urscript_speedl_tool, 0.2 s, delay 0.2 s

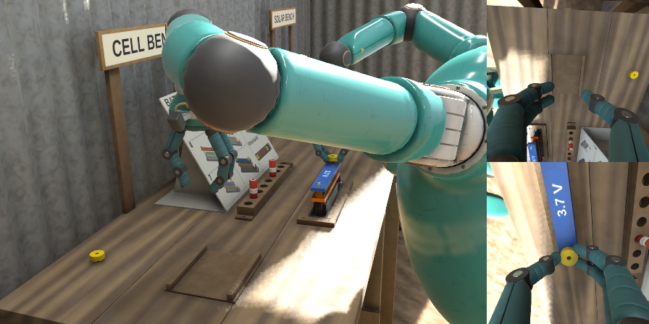R 204 372 1154, 0 100 0, -90 0 44, 16, tips 0 -17 145, 12 15 146, -12 16 146. L -82 281 768, 0 100 0, -93 0 36, 41, tips 0 29 145, 12 -28 147, -12 -28 147. Base. Camera 1322, -1 31 95, 100 4 0

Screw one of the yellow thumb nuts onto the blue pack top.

speedl(in_tool([0.003, 0.003, 0.000, 0.00, 0.02, 2.07]), a=5) # right
rq_move(252) # right
set_thumb([0.000, 0.000, 0.000]) # right
set_index([0.000, 0.000, 0.000]) # right
set_middle([0.000, 0.000, 0.000]) # right
speedl(in_tool([0.000, 0.000, 0.000, 0.00, 0.00, 0.00]), a=5) # left
rq_move(173) # left
set_thumb([0.000, 0.000, 0.000]) # left
set_index([0.000, 0.000, 0.000]) # left
set_middle([0.000, 0.000, 0.000]) # left
set_base([0.000, 0.000, 0.00])
